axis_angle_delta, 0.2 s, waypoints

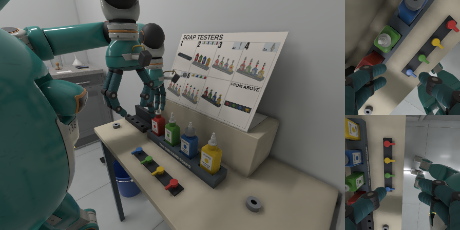R 295 -122 275, -1 0 -100, -96 -29 1, 49, tips 0 -33 145, 12 32 147, -12 32 146. L 405 -9 192, 0 0 -100, -68 -73 0, 49, tips 0 34 145, 12 -32 146, -12 -33 147. Base. Camera 205 -490 427, 43 78 -44, 87 -48 0

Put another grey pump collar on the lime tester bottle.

right position: 0.0 0.0 0.0; rotation: -0.99 -0.12 0.04 0.1; gripper: 4.9; thumb: 0.0 0.0 0.0; index: 0.0 0.0 0.0; middle: 0.0 0.0 0.0
left position: -2.4 5.2 -2.4; rotation: -0.01 0.03 1.00 18.0; gripper: 4.9; thumb: 0.0 0.0 0.0; index: 0.0 0.0 0.0; middle: 0.0 -0.1 0.0
base: 0.0 0.0 0.0
